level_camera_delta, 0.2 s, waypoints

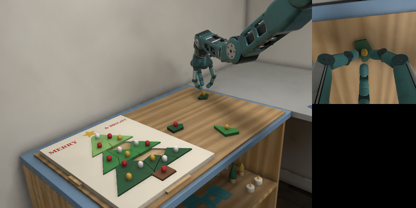R 188 494 1371, 9 99 7, 17 6 -98, 24, tips 0 -21 152, 17 10 152, -18 10 152. Base. Camera 566, -2 39 92, 100 6 0

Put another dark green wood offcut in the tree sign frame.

R500515500500498500499t500501500i500500500m500500500 B500500500
